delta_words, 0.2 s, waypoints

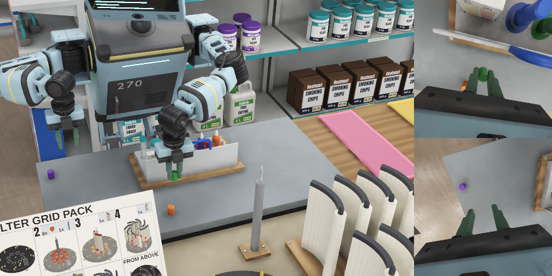R -419 990 1455, -1 100 -1, 94 1 35, 39. L -83 1067 1400, 0 100 0, 94 0 34, 20. Base. Camera 1142, 1 55 83, 100 -2 0

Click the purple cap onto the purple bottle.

R left 21 down 25 away 4 tipaway 0 L right 16 up 46 away 20 tipaway 0 close 6
